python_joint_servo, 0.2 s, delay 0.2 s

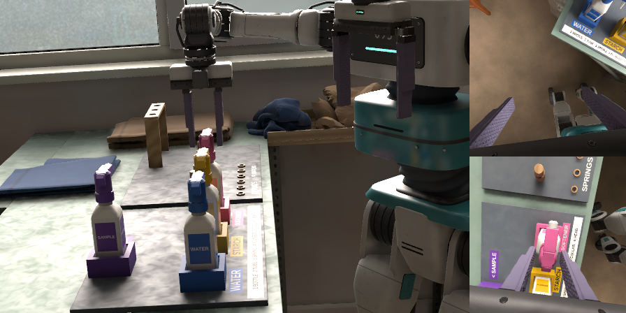R joints 95 65 -85 117 96 -98 0, 395 -288 193, 0 0 -100, -80 59 0, 47. L joints 135 46 -105 113 -55 95 -116, 361 187 333, 0 0 -100, 0 -100 0, 128. Torso joints 391. Base. Camera 1236 1092 610, -53 -80 -27, -82 57 -6
right.servo_j([1.655, 1.129, -1.480, 2.047, 1.676, -1.703, -0.007])
right.gripper.move(0.047)
left.servo_j([2.353, 0.795, -1.836, 1.966, -0.961, 1.656, -2.016])
left.gripper.move(0.128)
torso.move(0.391)
base.move(0.000, 0.000, 0.000)

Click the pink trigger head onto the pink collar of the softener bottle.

right.servo_j([1.762, 1.110, -1.468, 2.029, 1.767, -1.777, 0.009])
right.gripper.move(0.087)
